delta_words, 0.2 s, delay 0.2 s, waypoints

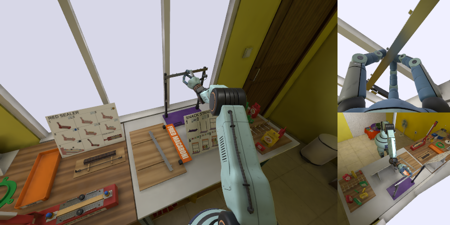R 136 392 882, -37 -19 91, -1 98 20, 15, tips 0 -27 147, 3 5 145, -12 6 143. Base. Camera 1578, 0 66 75, 100 0 0

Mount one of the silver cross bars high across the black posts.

R left 1 down 10 away 2 tipnear 1 close 15t500512496i497487494m500497499 B500500500
